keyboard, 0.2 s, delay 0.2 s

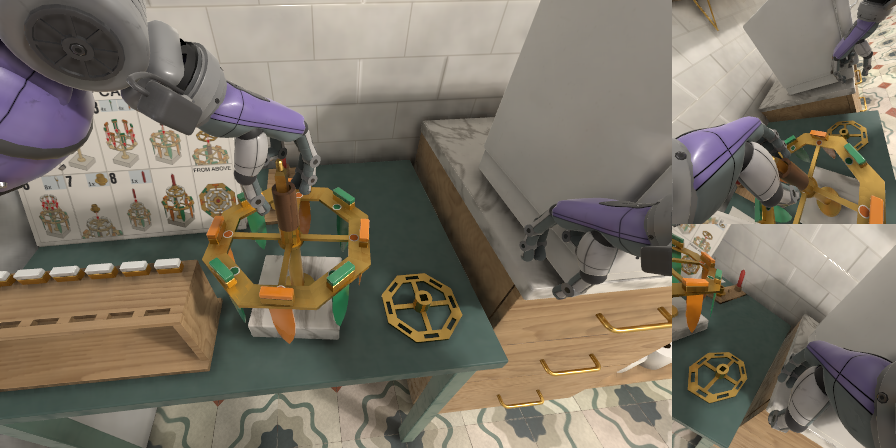R 268 313 229, -1 100 0, -10 0 99, 41, tips 15 19 124, 24 75 125, 6 75 125, -10 40 66. L -64 230 281, 1 100 1, -70 1 -72, 41, tips 15 -19 125, 24 -75 125, 6 -75 126, -10 -41 65. Base. Camera 1217, 0 71 70, 100 0 0

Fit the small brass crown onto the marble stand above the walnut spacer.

L> r7
